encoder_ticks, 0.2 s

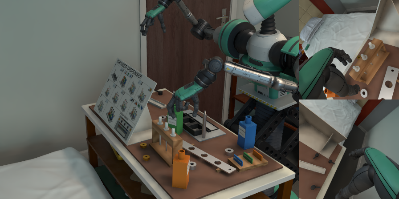R joints -20 82 72 111 90 -98 14, 384 -450 1180, 0 0 -100, 100 0 0, 96, tips 15 -12 123, 23 106 124, 6 106 125, -10 40 66, -21 39 60. L joints 91 51 -72 94 78 -69 16, 593 177 1026, -1 0 -100, -89 46 1, 62, tips 15 -9 124, 24 -85 126, 6 -85 125, -10 -40 66, -21 -39 59. Torso joints 239. Base. Camera 1270 1227 1627, -42 -82 -40, -89 46 -1
1825,2986,2867,3311,3068,929,2207,96,15,-12,123,23,106,124,6,106,125,-10,40,66,-21,39,60,3088,2629,1234,3122,2931,1269,2227,62,15,-9,124,24,-85,126,6,-85,125,-10,-40,66,-21,-39,59,239,0,0,2048

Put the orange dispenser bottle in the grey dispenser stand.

1824,2986,2866,3311,3068,930,2207,96,15,-12,123,23,106,124,5,106,125,-10,40,66,-21,39,60,3068,2625,1256,3000,3000,1287,2035,61,15,-8,124,24,-85,126,6,-85,125,-10,-41,66,-21,-39,60,239,0,0,2048
